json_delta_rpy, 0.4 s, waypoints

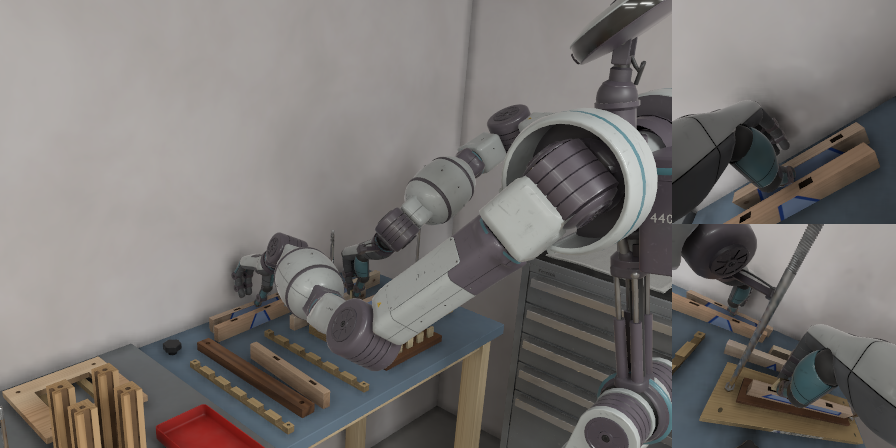R 659 3 115, 10 1 -100, 97 -24 9, 0, tips 19 47 152, 25 67 155, 9 55 79. L 897 154 65, 26 0 -97, -97 2 -26, 30, tips 21 -33 153, 30 -84 154, 6 -83 154. Base. Camera -467 1262 894, 65 -68 -33, -72 -70 3

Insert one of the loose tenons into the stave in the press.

{"right": {"position": {"x": 2.9, "y": -1.4, "z": 1.0}, "rotation": {"roll": 0.0, "pitch": -0.3, "yaw": 0.0}, "thumb": {"thumb_x": 8.9, "thumb_y": 39.0, "thumb_z": -19.0}, "index": {"index_x": 8.0, "index_y": -40.0, "index_z": -23.0}, "middle": {"middle_x": 0.0, "middle_y": 0.0, "middle_z": -0.1}}, "left": {"position": {"x": 0.4, "y": 0.1, "z": 1.1}, "rotation": {"roll": 0.0, "pitch": -0.1, "yaw": 0.0}, "thumb": {"thumb_x": -0.7, "thumb_y": 0.5, "thumb_z": 0.0}, "index": {"index_x": 0.0, "index_y": -0.4, "index_z": 0.0}, "middle": {"middle_x": 0.0, "middle_y": -0.1, "middle_z": 0.0}}}
